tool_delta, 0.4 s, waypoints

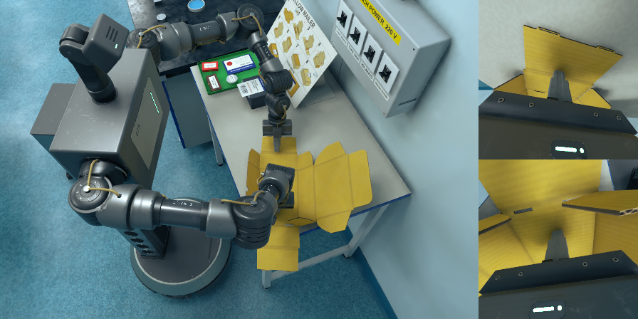R 70 1226 522, 1 100 8, -100 1 4, 0. L 84 1224 784, 0 93 -38, 100 -1 -2, 0. Base. Camera 2121, -5 86 51, 100 5 0

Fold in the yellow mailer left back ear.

R501497516499500500500 L499530472501493500501
